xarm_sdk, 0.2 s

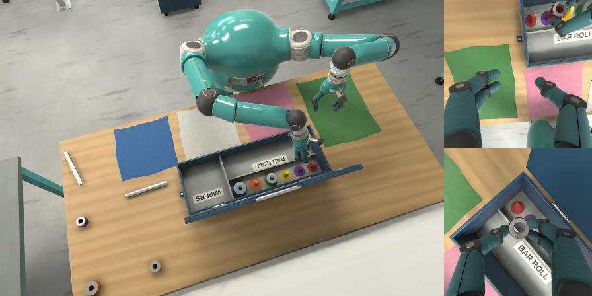R 550 176 127, 18 35 -92, 89 -46 0, 27, tips 0 -22 145, 12 22 146, -12 22 146. L 400 268 214, 19 1 -98, 0 -100 -1, 58, tips 0 38 145, 12 -37 147, -12 -37 147. Base. Camera 931 -187 1180, -39 3 -92, 12 99 -2
right.set_servo_cartesian([549.6, 176.4, 126.7, 179.9, -23.2, 62.4])
right.set_gripper_position(183)
right.move_thumb(0.0, -22.2, 145.3)
right.move_index(11.5, 22.0, 146.3)
right.move_middle(-11.5, 22.3, 146.4)
left.set_servo_cartesian([400.3, 267.8, 214.2, -179.2, -10.9, -0.2])
left.set_gripper_position(388)
left.move_thumb(0.0, 37.9, 145.2)
left.move_index(11.5, -36.9, 146.5)
left.move_middle(-11.5, -36.7, 146.7)
base.move(0.0, 0.0, 0.0)

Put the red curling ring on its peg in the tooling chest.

right.set_servo_cartesian([549.7, 176.5, 126.7, 179.8, -23.7, 62.4])
right.set_gripper_position(86)
right.move_thumb(0.0, -9.6, 141.3)
right.move_index(11.5, 12.1, 143.4)
right.move_middle(-11.5, 12.5, 143.5)
left.set_servo_cartesian([400.2, 267.8, 214.2, -179.2, -10.9, -0.2])
left.set_gripper_position(386)
left.move_thumb(0.0, 37.6, 145.1)
left.move_index(11.5, -36.5, 146.5)
left.move_middle(-11.5, -36.2, 146.7)
base.move(0.0, -0.1, 0.0)
